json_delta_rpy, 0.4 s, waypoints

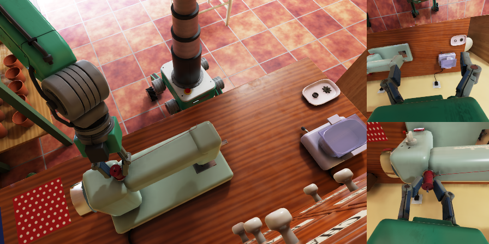R 589 -507 282, 32 -12 -94, 35 94 0, 25. L 474 -9 486, 0 0 -100, 0 100 0, 116. Camera 789 -430 789, -40 19 -90, 49 87 -4

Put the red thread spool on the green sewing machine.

{"right": {"position": {"x": 0.0, "y": 0.5, "z": -2.1}, "rotation": {"roll": 0.0, "pitch": -0.2, "yaw": 0.0}, "grip": 0.49}, "left": {"position": {"x": 0.1, "y": 0.1, "z": -0.1}}}
